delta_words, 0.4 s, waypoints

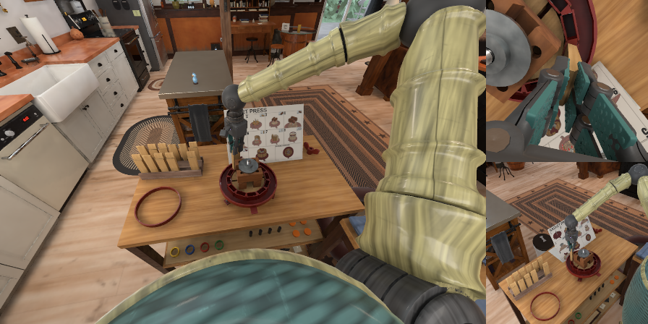R -29 503 562, 0 100 0, -62 0 78, 8. Base. Camera 705, 0 72 69, 100 0 0

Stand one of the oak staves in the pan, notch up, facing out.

R down 10 tipaway 0 close 8 B500500500
